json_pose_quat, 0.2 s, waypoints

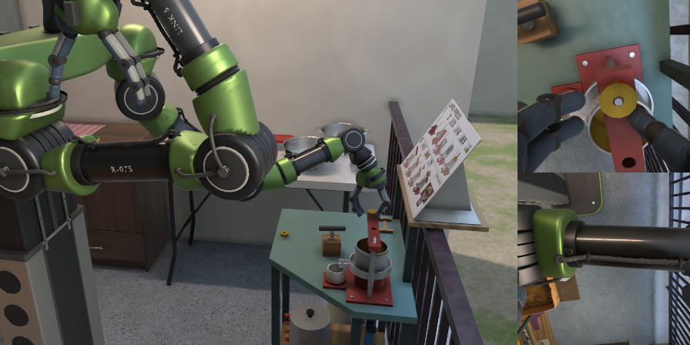R 238 -242 1570, 0 0 -100, 100 0 0, 126, tips 0 -75 146, 12 74 147, -12 74 147. L 678 487 1023, 1 0 -100, 97 -23 1, 36, tips 0 29 147, 12 -23 147, -12 -24 146. Base. Camera 631 -930 1762, -19 90 -40, 98 20 -1
{"right": {"position": [0.238, -0.242, 1.570], "rotation": [0.000, -0.707, -0.707, 0.002], "gripper": 0.126, "thumb": [0.000, -0.075, 0.146], "index": [0.012, 0.074, 0.147], "middle": [-0.012, 0.074, 0.147]}, "left": {"position": [0.678, 0.487, 1.023], "rotation": [0.003, 0.785, 0.619, 0.001], "gripper": 0.036, "thumb": [0.000, 0.029, 0.147], "index": [0.012, -0.023, 0.147], "middle": [-0.012, -0.024, 0.146]}, "base": [0.000, 0.000, 0.000]}

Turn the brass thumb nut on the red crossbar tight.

{"right": {"position": [0.236, -0.245, 1.569], "rotation": [0.000, -0.707, -0.707, 0.001]}, "left": {"position": [0.705, 0.487, 1.024], "rotation": [0.002, 0.786, 0.619, 0.000], "gripper": 0.031, "thumb": [0.000, 0.025, 0.146]}}
